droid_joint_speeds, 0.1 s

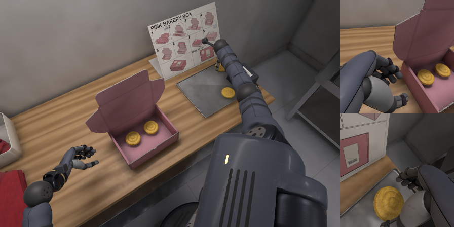R joints 35 54 0 39 10 -68 60, 441 -799 847, -1 0 -100, -3 -100 0, 83, tips 15 -2 125, 21 96 126, 4 96 126, -12 97 122, -28 97 106. L joints 48 37 -50 95 86 -53 25, 544 37 965, -31 -63 -71, -90 45 0, 29, tips 15 -25 124, 21 -69 125, 4 -69 125, -12 -69 122, -27 -71 110. Torso joints 713. Base. Camera 136 95 1728, 32 -43 -84, -80 -60 0

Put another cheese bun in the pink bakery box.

[0.13, -0.09, -0.07, -0.33, -0.09, 0.25, 0.01, 0.13, 0.000, 0.000, 0.000, 0.000, 0.000, 0.000, 0.000, 0.000, 0.000, 0.000, 0.000, 0.000, 0.000, 0.000, 0.000, 0.00, -0.01, 0.00, -0.01, 0.00, 0.00, 0.00, 0.69, 0.000, 0.000, 0.000, 0.000, 0.000, 0.000, 0.000, 0.000, 0.000, 0.000, 0.000, 0.000, 0.000, 0.000, 0.000, 0.000, 0.000, 0.000, 0.00]
